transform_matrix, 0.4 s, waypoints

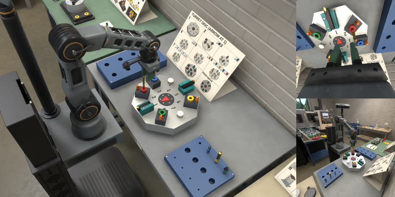R 375 8 244, 0 0 -100, 0 100 0, 26. Base. Camera -91 -718 1153, 34 52 -78, 85 -52 2
matrix: -1.000 0.003 0.005 0.375 0.003 1.000 -0.002 0.008 -0.005 -0.002 -1.000 0.244; gripper: 0.026
base: 0.000 0.000 0.000

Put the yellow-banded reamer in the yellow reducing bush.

matrix: -1.000 0.004 0.002 0.405 0.004 1.000 -0.004 -0.140 -0.002 -0.004 -1.000 0.222; gripper: 0.030
